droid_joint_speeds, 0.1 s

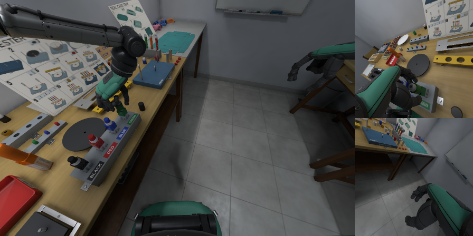R joints 98 93 -72 108 93 -68 4, 492 -423 200, 0 0 -100, 98 20 0, 47, tips 15 16 125, 24 77 125, 6 78 125, -9 41 66, -21 39 60. L joints 129 30 -123 96 106 -106 170, 487 202 118, 3 -1 -100, 42 -91 2, 35, tips 15 -21 125, 24 -72 125, 6 -72 125, -10 -40 66, -21 -39 60. Torso joints 189. Base. Camera 168 -3 428, 63 -2 -78, -3 -100 1

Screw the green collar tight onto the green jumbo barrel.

[0.00, -0.02, 0.00, 0.00, -0.02, 0.00, 0.02, 0.51, 0.000, 0.000, 0.000, 0.000, 0.000, 0.000, 0.000, 0.000, 0.000, 0.000, 0.000, 0.000, 0.000, 0.000, 0.000, 0.19, -0.17, -0.32, -0.09, 0.29, 0.19, 0.01, 0.63, 0.000, 0.000, 0.000, 0.000, 0.000, 0.000, 0.000, 0.000, 0.000, 0.000, 0.000, 0.000, 0.000, 0.000, 0.000, 0.002, 0.000, 0.000, 0.00]
